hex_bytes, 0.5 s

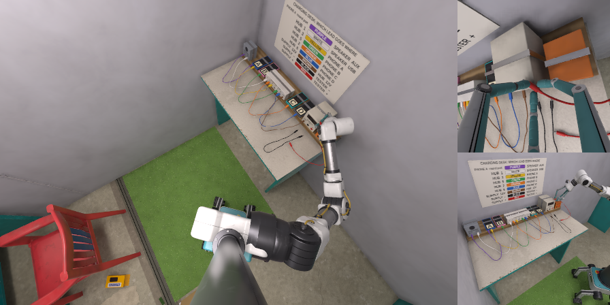R 551 979 566, 14 83 54, -21 55 -80, 15, tips 0 -15 200, 12 7 200, -12 7 200. Base. Camera 1142, -1 93 36, 100 1 0

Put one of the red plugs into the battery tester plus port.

80882082EB737E47E7EAA800810802800800800800800800800800800
